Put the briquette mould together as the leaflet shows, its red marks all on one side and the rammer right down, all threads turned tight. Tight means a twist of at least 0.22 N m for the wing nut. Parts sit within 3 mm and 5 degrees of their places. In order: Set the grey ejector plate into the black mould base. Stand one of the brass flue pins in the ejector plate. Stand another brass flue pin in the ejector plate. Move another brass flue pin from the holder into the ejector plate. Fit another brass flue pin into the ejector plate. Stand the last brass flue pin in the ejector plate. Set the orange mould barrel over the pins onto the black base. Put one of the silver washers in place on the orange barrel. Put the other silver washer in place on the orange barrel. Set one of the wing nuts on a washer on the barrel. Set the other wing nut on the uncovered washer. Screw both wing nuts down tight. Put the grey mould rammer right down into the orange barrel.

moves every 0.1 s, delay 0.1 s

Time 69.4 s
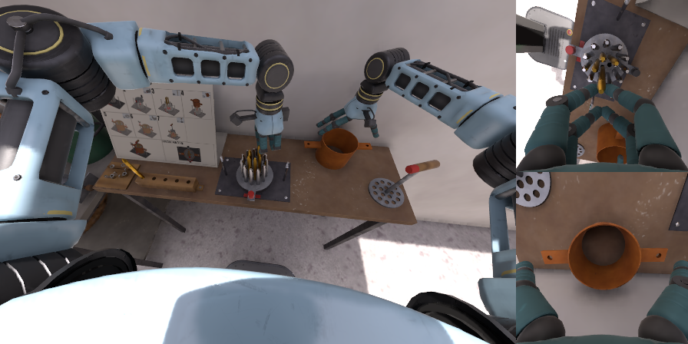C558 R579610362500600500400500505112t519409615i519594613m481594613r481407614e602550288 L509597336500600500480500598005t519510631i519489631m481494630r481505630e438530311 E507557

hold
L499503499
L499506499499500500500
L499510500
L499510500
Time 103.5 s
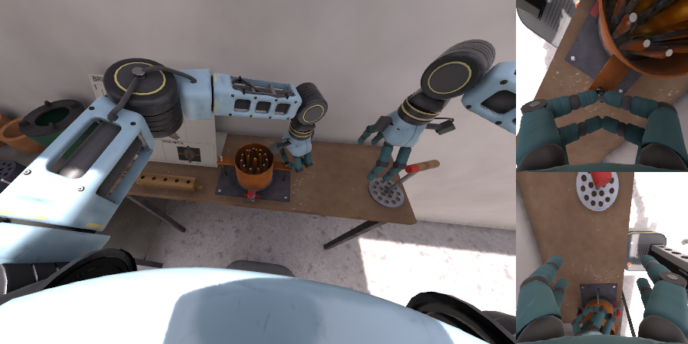C558 R580592322500600500489500401104t519440631i519560631m481560631r481440632e625545261 L531617336500600500452500588005t519509609i519488610m481494608r481507608e459544313 E507557

Rt500512500i500488500m500489500 L499506499i500502499m500501500r500499500
Rt500511500i500488500m500489500r500510500 L499505499t500501500i500499500m500499500r500501500
Rt500511500i500488500m500489500r500510500 L499503499t500503500i500496500m500496500r500503500
Rt500512500i500488500m500489500r500510500 Lt500506500i500494500m500494500r500506500
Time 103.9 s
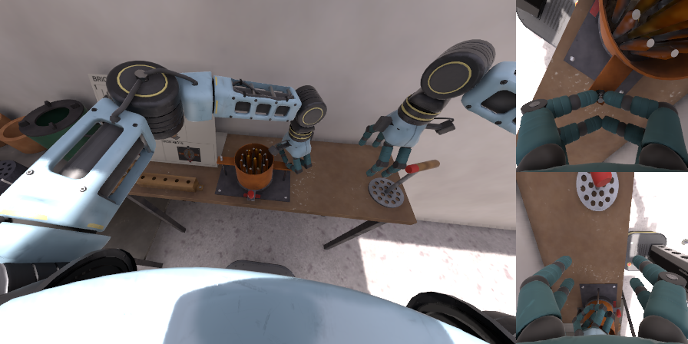C558 R580592322500600500489500401079t519453631i519548631m481549631r481450632e625545261 L531618336500600500452500588006t519509609i519487610m481493608r481507608e459545313 E507557

Rt500511500i500488500m500489500r500510500 Lt500508500i500492499m500490500r500510500
Rt500512500i500488500m500489500r500510500 L499497499i500496499
Rt500512500i500488500m500489500r500511500 L499482499i500499499r500506500
Rt500507500i500489500m500488500r500511500 L496467499500498500500t500503501i500499500m500495501r500505501e495483499
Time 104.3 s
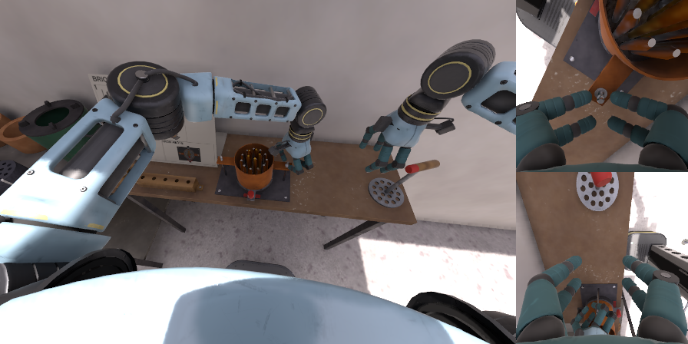C558 R580592322500600500489500401051t519467631i519534631m481536632r481462632e625545261 L531618336500600500452500588020t519517609i519481610m481484609r481516608e459545313 E507557

Rt500505500i500495500m500495500r500512500 L481460500500488500500i500499500e480475500
Rt500503500i500496500m500494500r500506500 L462463501500474500500t500502500e464473501
Rt500501499i500499499m500498499r500502499 L442473503500460500500e446476500
Rt500506499i500491498m500490498r500507498 L427481504499449500500e434481497
